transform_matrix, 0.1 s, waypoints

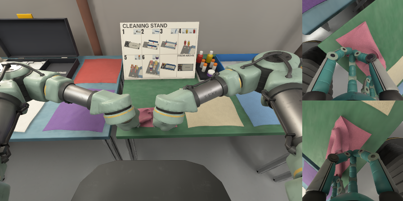R 430 -51 37, 42 -1 -91, -91 3 -42, 0, tips 0 -7 147, 8 3 145, -5 5 147. L 432 83 35, 42 -2 -91, 91 -3 42, 0, tips 0 6 148, 12 -2 148, -4 -3 147. Base. Head 0 48. Camera 105 0 535, 67 0 -75, 0 -100 0
right matrix: -0.027 -0.907 0.421 0.430 -1.000 0.026 -0.008 -0.051 -0.004 -0.421 -0.907 0.037; gripper: 0.000; thumb: 0.000 -0.007 0.147; index: 0.008 0.003 0.145; middle: -0.005 0.005 0.147
left matrix: 0.036 0.906 0.423 0.432 0.999 -0.032 -0.018 0.083 -0.003 0.423 -0.906 0.035; gripper: 0.000; thumb: 0.000 0.006 0.148; index: 0.012 -0.002 0.148; middle: -0.004 -0.003 0.147
base: 0.000 0.000 0.000
head: -0.001 0.838

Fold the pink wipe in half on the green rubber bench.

right matrix: -0.026 -0.908 0.419 0.429 -1.000 0.030 0.002 -0.050 -0.014 -0.419 -0.908 0.035; thumb: 0.000 -0.003 0.145; index: 0.005 0.004 0.144; middle: 0.000 0.001 0.144
left matrix: 0.030 0.909 0.417 0.432 1.000 -0.025 -0.017 0.083 -0.005 0.417 -0.909 0.033; gripper: 0.017; thumb: 0.000 -0.014 0.136; index: -0.014 0.008 0.132; middle: 0.018 0.011 0.130
head: 0.015 0.838
